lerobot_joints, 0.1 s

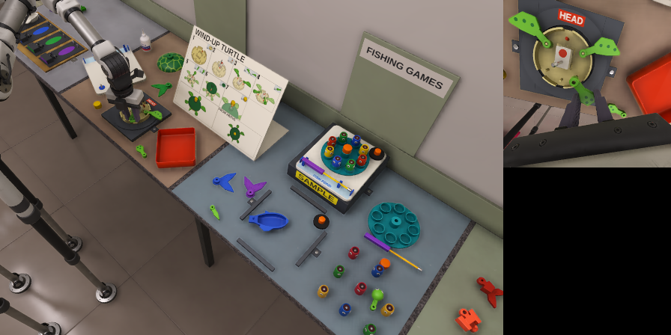R joints -45 106 108 136 91 67 -121, 554 -105 71, 0 1 -100, 54 -84 -1, 25. Torso joints 672. Base. Camera 221 -1048 1036, 41 42 -81, 73 -68 1
{"j1.pos": -44.7, "j2.pos": 106.0, "j3.pos": 107.8, "j4.pos": 135.9, "j5.pos": 91.3, "j6.pos": 66.8, "j7.pos": -121.3, "grip.pos": 23, "t1.pos": 671.9, "forward.pos": 0.0, "left.pos": 0.0, "turn_left.pos": 0.0}

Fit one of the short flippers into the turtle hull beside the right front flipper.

{"j1.pos": -43.8, "j2.pos": 104.6, "j3.pos": 110.1, "j4.pos": 135.5, "j5.pos": 93.8, "j6.pos": 65.9, "j7.pos": -123.7, "grip.pos": 15, "t1.pos": 672.0, "forward.pos": 0.1, "left.pos": 0.0, "turn_left.pos": 0.0}
